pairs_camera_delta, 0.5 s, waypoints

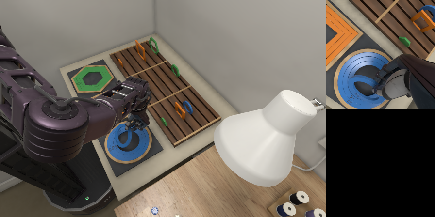R -122 69 699, -57 71 41, 64 7 77, 2, tips 12 32 105, 20 46 105, 5 46 106, -9 36 47, -18 35 43. Base. Camera 1567, -1 -58 -82

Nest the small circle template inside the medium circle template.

position x=+10 y=+16 z=+27 rotation rx=-0.4 ry=-0.7 rz=-1.3 grip=-2 thumb thumb_x=+2 thumb_y=+13 thumb_z=-4 index index_x=-2 index_y=-6 index_z=-2 middle middle_x=+0 middle_y=-6 middle_z=-3 ring ring_x=+0 ring_y=-1 ring_z=+0 little little_x=+0 little_y=+0 little_z=+0
